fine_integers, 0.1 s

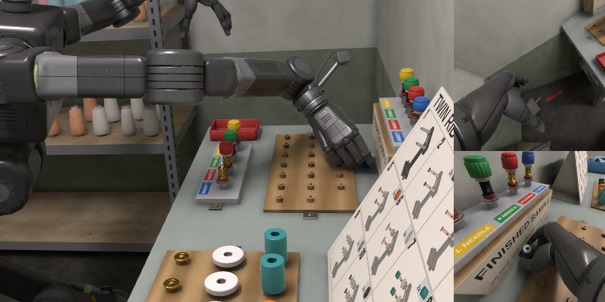R 734 -268 18, 57 0 -82, 0 -100 0, 21, tips 15 22 125, 15 72 125, 6 43 74, -10 40 66, -21 39 60. L 468 253 196, 0 0 -100, -100 0 0, 96, tips 15 12 123, 21 -106 124, 4 -106 125, -13 -107 122, -28 -104 102. Base. Camera 363 -1309 508, 8 92 -39, 99 -12 -7
73375,-26833,1844,-29951,68,-9455,2111,1519,2152,12473,1492,7188,12527,600,4339,7417,-967,4009,6635,-2092,3912,5971,46809,25268,19576,22200,-22184,-13,9600,1510,1201,12308,2107,-10566,12423,401,-10619,12530,-1251,-10691,12154,-2811,-10438,10221,0,0,0

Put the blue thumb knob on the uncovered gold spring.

73388,-26833,1861,-29956,57,-9454,1550,1519,2852,12473,1492,6688,12527,591,4424,7442,-973,4013,6669,-2068,3914,5976,46802,25282,19574,22202,-22183,-21,9600,1510,1202,12308,2107,-10566,12423,401,-10619,12530,-1251,-10691,12154,-2811,-10438,10221,-11,-10,3
